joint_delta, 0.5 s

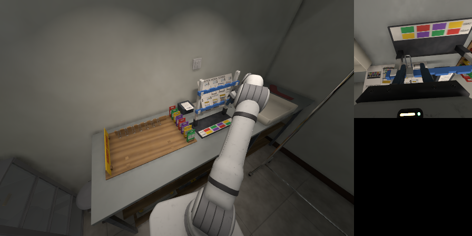R joints 43 48 58 19 63 -63, 643 -450 201, 34 8 -94, -23 97 0, 38. Torso joints 526. Base. Head -14 41. Camera 6 129 715, 73 -18 -66, -24 -97 0

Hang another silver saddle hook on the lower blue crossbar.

R498302812590395425501 B500500500
